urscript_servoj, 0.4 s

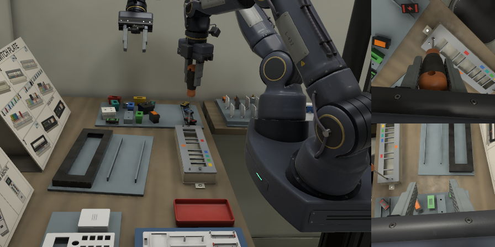R joints 45 36 32 57 3 97 73, 499 -379 265, 1 67 -75, 100 -1 0, 49. L joints -65 62 -4 61 -6 75 -80, 318 -275 194, 1 -1 -100, -58 82 -1, 33. Torso joints 505. Base. Camera 481 869 529, -12 -91 -38, -99 10 7
servoj([0.7888, 0.6306, 0.5498, 0.9991, 0.0481, 1.6962, 1.2688]) # right
rq_move(142) # right
servoj([-1.1346, 1.0823, -0.0730, 1.0630, -0.1016, 1.3007, -1.3948]) # left
rq_move(179) # left
set_torso([0.505])
set_base([0.000, 0.000, 0.0000])

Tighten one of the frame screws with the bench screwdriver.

servoj([0.7890, 0.6296, 0.5500, 1.0002, 0.0482, 1.6960, 1.2686]) # right
servoj([-1.0625, 1.0791, 0.0751, 1.0577, -0.2328, 1.3232, -1.9957]) # left
rq_move(255) # left
